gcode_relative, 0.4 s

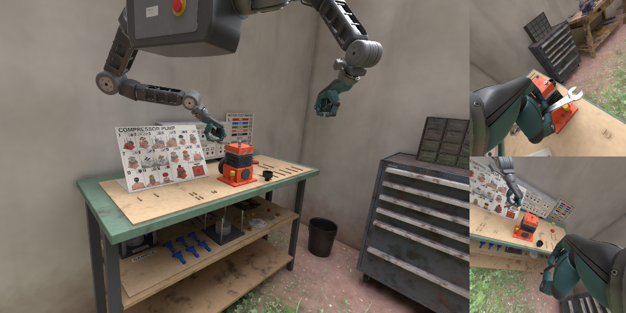R 295 -379 382, 0 1 -100, 65 76 0, 7, tips 17 31 106, 18 62 107, 7 44 74, -10 40 66. L 299 93 222, 3 -4 -100, -83 55 -5, 2, tips 18 -34 106, 19 -57 107, 7 -45 62, -10 -43 55. Base. Camera -560 -549 425, 83 51 -24, 54 -84 6

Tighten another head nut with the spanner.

T1 G91 G1 X0.0 Y0.0 Z0.0 A0.0 B0.0 C0.0 S6.1
T2 G91 G1 X4.9 Y7.6 Z-1.3 A-0.3 B0.1 C21.2 S0.0
